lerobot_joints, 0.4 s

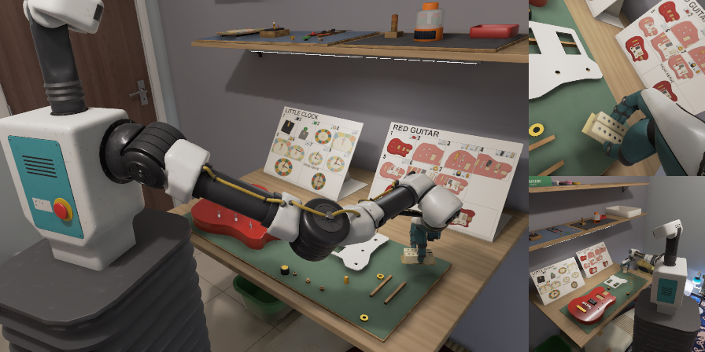R joints 20 59 59 80 -63 -47, 438 -632 850, 0 0 -100, 97 26 0, 33, tips 15 22 125, 24 70 125, 7 70 125, -10 43 56, -22 42 51. Torso joints 348. Base. Camera -523 -684 1504, 81 41 -41, 42 -90 -8
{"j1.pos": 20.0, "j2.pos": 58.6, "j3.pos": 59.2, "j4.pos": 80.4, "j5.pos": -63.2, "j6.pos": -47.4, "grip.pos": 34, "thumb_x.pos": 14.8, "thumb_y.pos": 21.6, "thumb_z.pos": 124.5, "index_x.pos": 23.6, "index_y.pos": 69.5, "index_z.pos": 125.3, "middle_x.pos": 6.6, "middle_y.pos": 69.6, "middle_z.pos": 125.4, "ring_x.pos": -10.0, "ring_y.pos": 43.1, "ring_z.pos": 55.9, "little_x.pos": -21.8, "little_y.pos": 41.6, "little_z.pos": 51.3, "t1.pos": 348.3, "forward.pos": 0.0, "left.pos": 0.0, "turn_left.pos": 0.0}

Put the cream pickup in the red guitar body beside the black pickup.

{"j1.pos": 14.0, "j2.pos": 65.0, "j3.pos": 73.1, "j4.pos": 81.7, "j5.pos": -62.2, "j6.pos": -37.9, "grip.pos": 19, "thumb_x.pos": 16.8, "thumb_y.pos": 39.2, "thumb_z.pos": 120.7, "index_x.pos": 22.7, "index_y.pos": 60.8, "index_z.pos": 123.4, "middle_x.pos": 5.7, "middle_y.pos": 61.1, "middle_z.pos": 122.7, "ring_x.pos": -10.1, "ring_y.pos": 43.7, "ring_z.pos": 55.5, "little_x.pos": -21.4, "little_y.pos": 41.6, "little_z.pos": 51.3, "t1.pos": 348.4, "forward.pos": 0.0, "left.pos": 0.2, "turn_left.pos": 0.0}
